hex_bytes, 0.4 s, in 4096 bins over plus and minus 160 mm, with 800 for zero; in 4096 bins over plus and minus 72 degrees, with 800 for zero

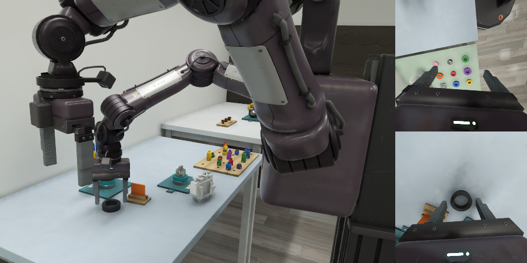R -239 434 860, 1 100 0, -97 1 -23, 69. L -212 196 496, 0 100 1, 76 0 -65, 110. Base. Camera 466, 1 24 97, 100 -5 0

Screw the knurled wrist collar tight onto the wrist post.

7FE7FE8CA7FC800800BD4800800800800800800000800800800
